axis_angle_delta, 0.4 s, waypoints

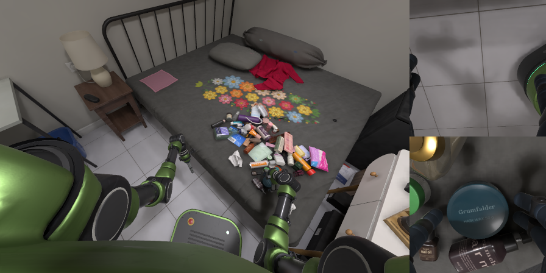R 473 -308 28, 3 -4 -100, -89 -45 0, 80, tips 0 -49 146, 12 48 147, -12 48 147. L 483 247 -7, 5 0 -100, -69 -73 -3, 126, tips 0 75 145, 12 -74 147, -12 -74 147. Base. Camera 102 18 947, 55 14 -82, 25 -97 0

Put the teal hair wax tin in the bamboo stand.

right position: 0.0 0.0 0.0; gripper: 6.9; thumb: 0.0 0.6 0.0; index: 0.0 -0.6 0.0; middle: 0.0 -0.6 0.0
left position: 0.0 0.0 0.0; rotation: -0.01 -1.00 0.00 0.1
base: 0.0 0.0 0.0
